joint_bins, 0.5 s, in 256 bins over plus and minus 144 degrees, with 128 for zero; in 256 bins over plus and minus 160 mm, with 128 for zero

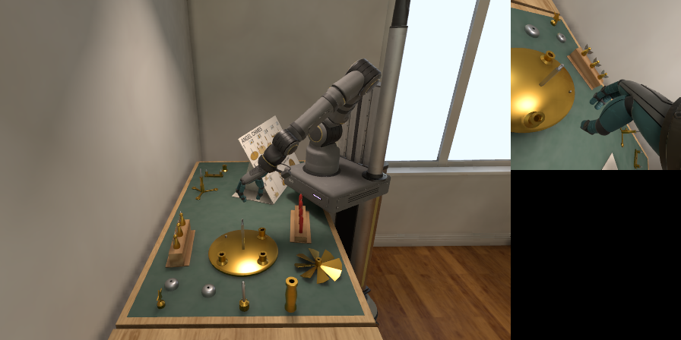R joints -97 35 -80 132 6 20 42, 421 66 945, -6 -13 -99, 91 -40 0, 32, tips 13 17 105, 20 62 106, 5 61 105. Torso joints 574. Base. Camera 831 808 1414, -46 -79 -40, -86 50 -1

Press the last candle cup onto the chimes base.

150 124 133 125 126 125 121 102 128 128 128 128 128 128 128 128 128 128 128 128 128
